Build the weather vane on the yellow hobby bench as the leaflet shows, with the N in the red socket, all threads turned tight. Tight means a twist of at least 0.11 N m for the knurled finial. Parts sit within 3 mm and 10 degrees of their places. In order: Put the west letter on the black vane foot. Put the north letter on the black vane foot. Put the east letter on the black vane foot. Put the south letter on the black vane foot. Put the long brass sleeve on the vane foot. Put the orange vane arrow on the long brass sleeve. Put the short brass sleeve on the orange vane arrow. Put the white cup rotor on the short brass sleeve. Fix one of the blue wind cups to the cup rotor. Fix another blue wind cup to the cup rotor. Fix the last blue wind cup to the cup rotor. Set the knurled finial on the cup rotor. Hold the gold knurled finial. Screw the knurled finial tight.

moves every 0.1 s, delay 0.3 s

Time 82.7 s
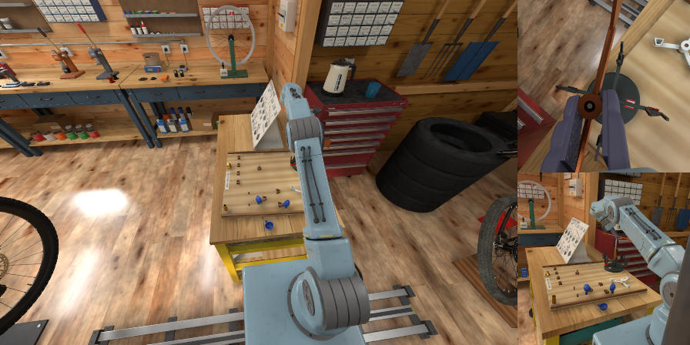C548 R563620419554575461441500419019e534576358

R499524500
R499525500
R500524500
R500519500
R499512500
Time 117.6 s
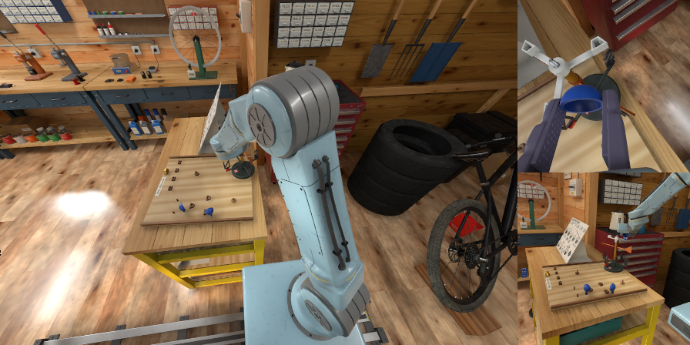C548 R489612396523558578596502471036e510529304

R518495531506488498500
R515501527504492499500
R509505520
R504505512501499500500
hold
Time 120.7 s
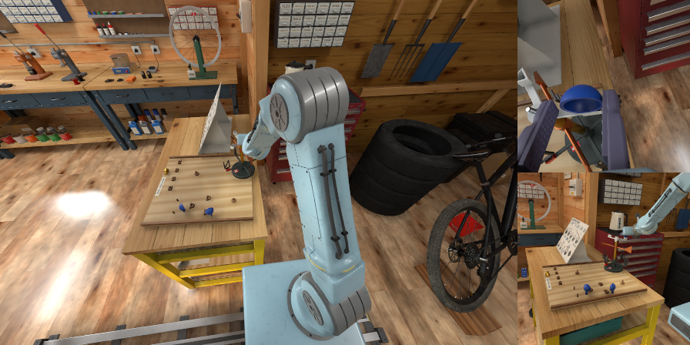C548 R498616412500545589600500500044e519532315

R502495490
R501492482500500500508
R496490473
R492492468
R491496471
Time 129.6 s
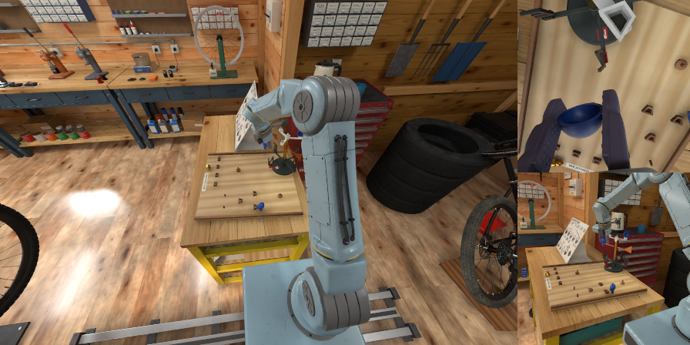C548 R514624406528594519553502415036e531538329

R526482534500502500500
R521490528
R515497520
R507500510
hold
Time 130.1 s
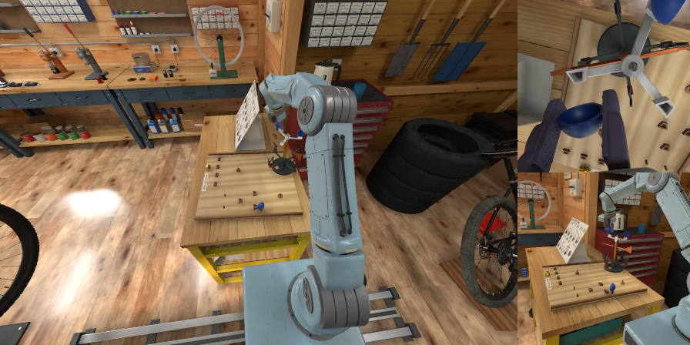C548 R529612425527595518550502413036e536546338

hold
hold
R501501500
R502502500
R504504500501500501500
R504504500
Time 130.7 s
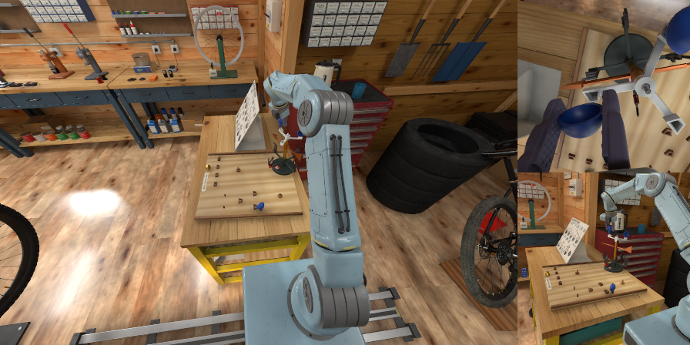C548 R531612429527595518550502414036e537550341

R503503500
R500503500
R499504500
R499505500
R500505500
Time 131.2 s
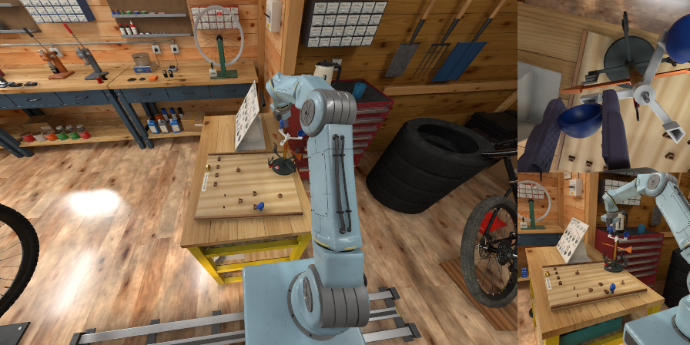C548 R533614429526595519550503414036e539549341

R500506500
R500506500500500499500
R499506500499500497500
R499505500499500495500
R500506500499500495500
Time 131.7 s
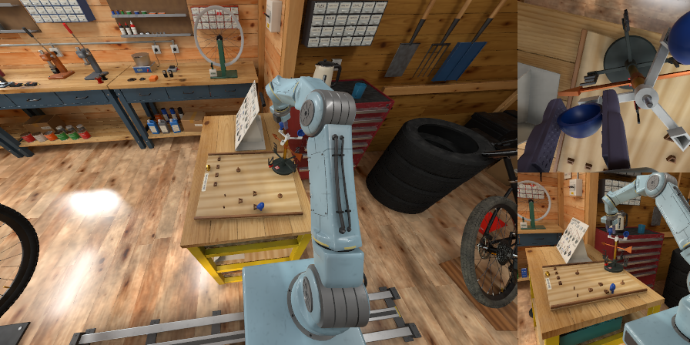C548 R533617429526595519550503414036e539550342

R500503500
hold
hold
hold
hold
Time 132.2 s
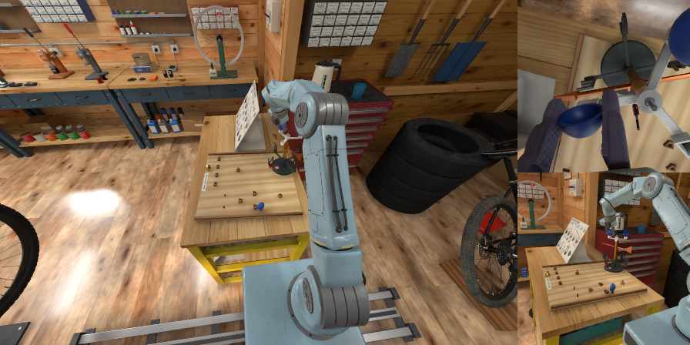C548 R532619429532593518550499414036e536551343

R500500500500500500510
R500500500500500500508
hold
hold
hold
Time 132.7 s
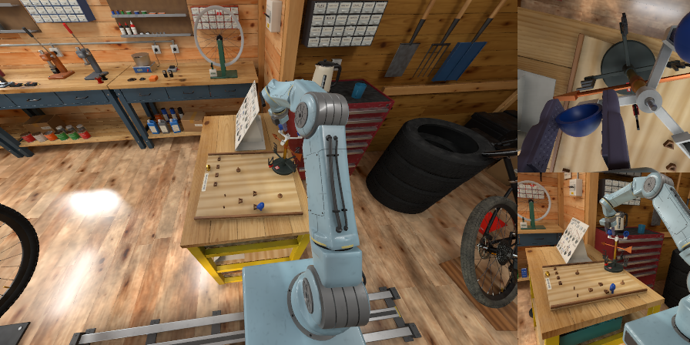C548 R532619429532593518550499414044e536551343

R501499499
R500495497
R496485495
R490477490
R485475479
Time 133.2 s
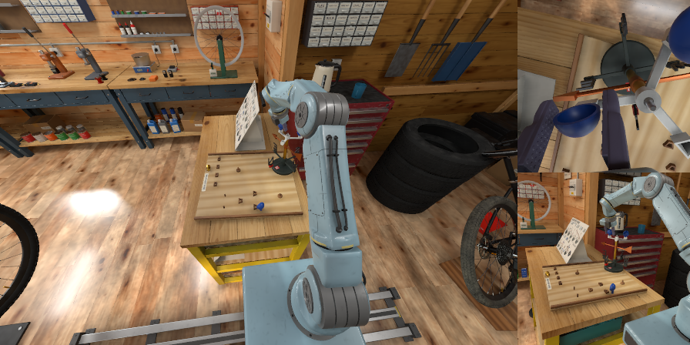C548 R533619429532593518550499414044e536551342

R483482467501500500490e500474474
R483496458501499499500
R484509455
R484517455500499499500
R485521455501499498500
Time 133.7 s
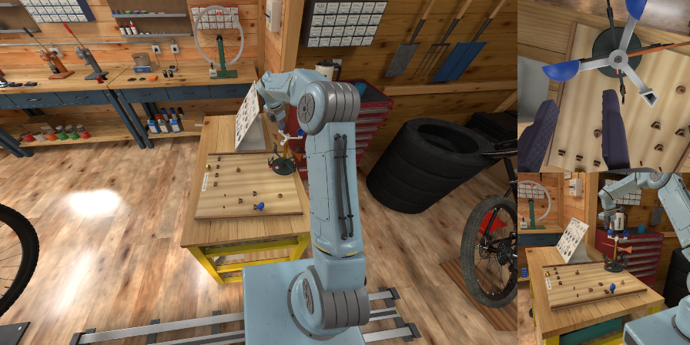C548 R526609417532593519551500414040e535542334

R486523456
R486525456501500499500
R487526457501499498500
R487527458
R487529459500499499500
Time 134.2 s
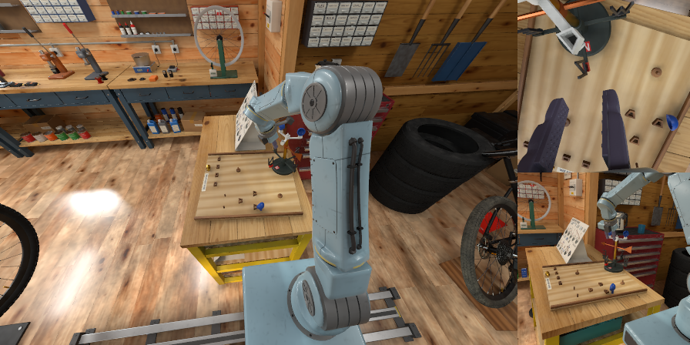C548 R518619393534591521552500415034e533532320

R488529459501499499500
R488529459501499498500
R488530460
R489531462501500499500
R489531463501500499500
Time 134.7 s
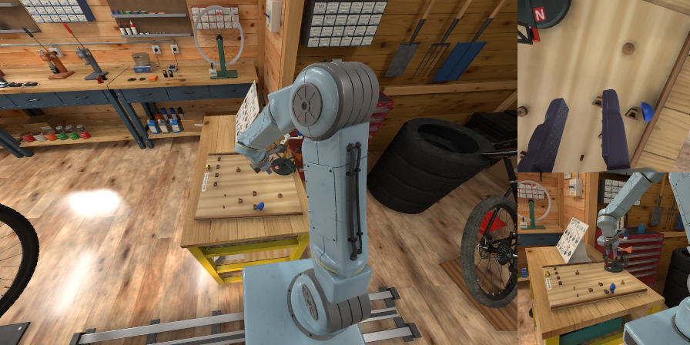C548 R511634370537590524554500416034e527529313

R489532463501499499500
R491530469500499499500
R495524478
R498517488
R499509495
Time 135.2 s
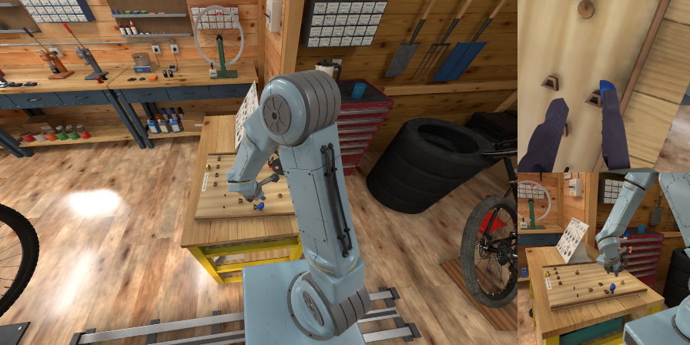C548 R505651350539588526555500417034e516532314

hold
hold
hold
R501509503500501500500
R502519505500502500500
R504524507
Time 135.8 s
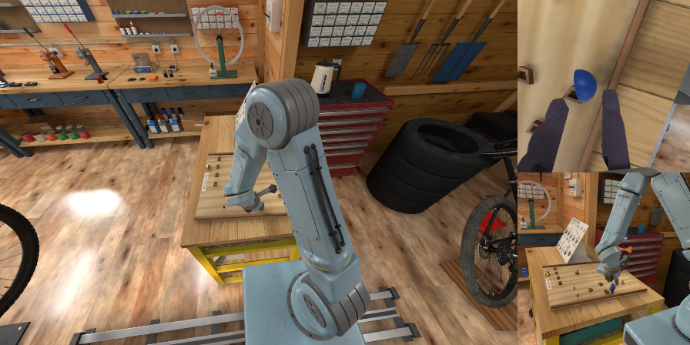C548 R504657345539588526555500417034e510536317

R506523508
R505517507
R503511506
R501505503
R500502501
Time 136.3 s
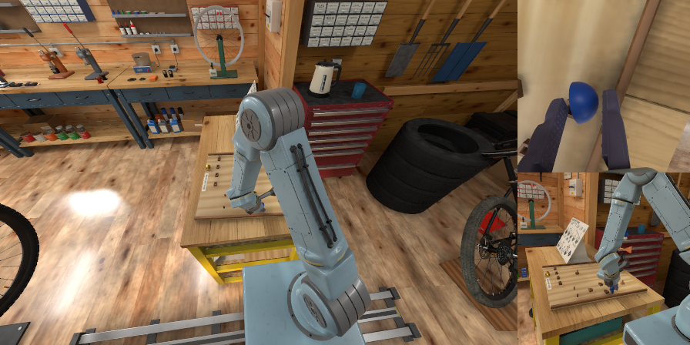C548 R505666348540588525554500416034e505542324

hold
R500500500500500500466
hold
hold
hold
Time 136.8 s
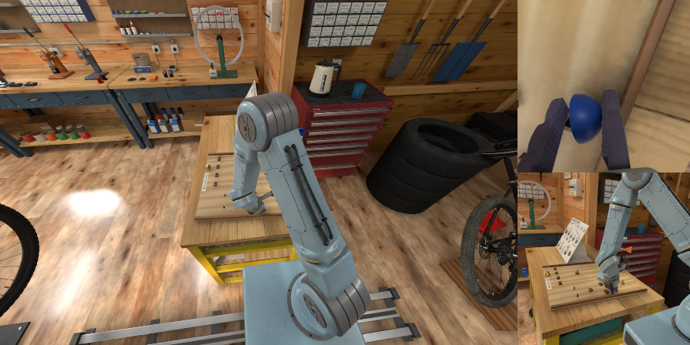C548 R506670349539588525554500416034e504545326

hold
hold
hold
hold
R501489502
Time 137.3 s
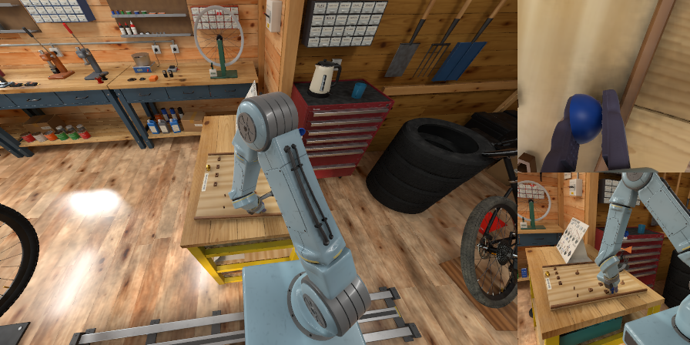C548 R506670349540588525554500416018e504545326

R502477505
R506469513500498500500
R509465521500495500500
R512463528500493501500
R513464530500491501500
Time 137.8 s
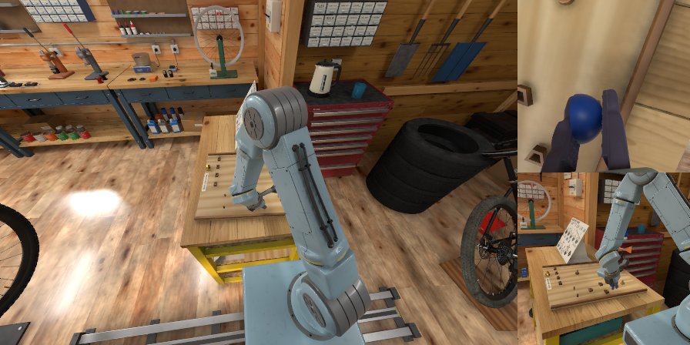C548 R507663351539588525554500416018e507541323

R513465532499490501500
R512465532499490501500
R513466533500490501500
R514467534500490500500
R513467534499490500500
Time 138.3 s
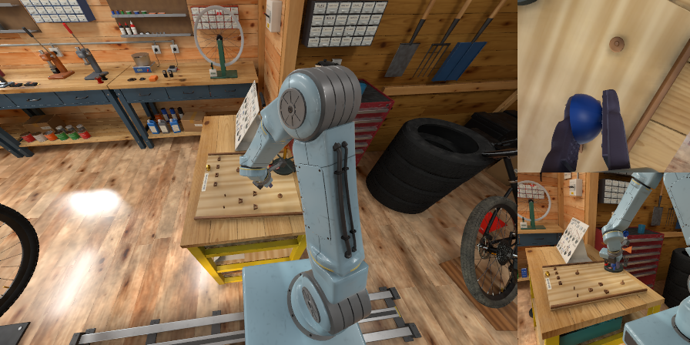C548 R513643367533589530566500425018e523531315

R514467534499490501500
R514468534499489501500
R514469535499490501500
R514471534500491501500
R513475532500492500500
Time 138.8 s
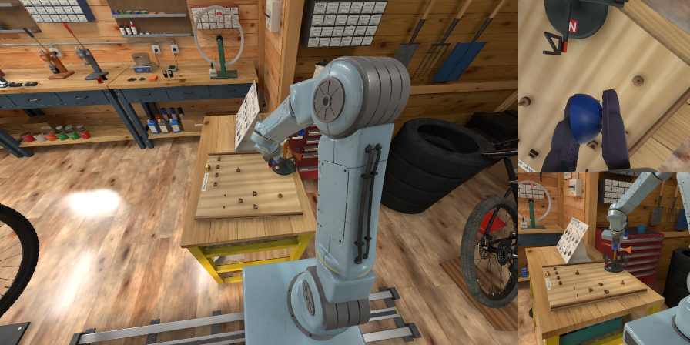C548 R521625385526590534579501438018e534527311

R511484527
R508494520500498500500
R504499510
R502500503
hold
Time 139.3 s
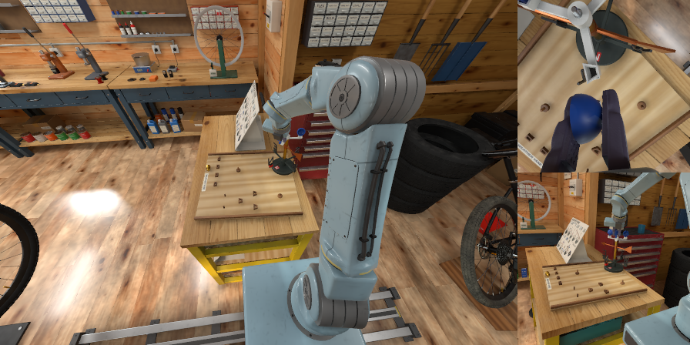C548 R528613401521591537586501449018e542528314

hold
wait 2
R501500502499500500500
R502501504
R503502505
R504501504500499500500
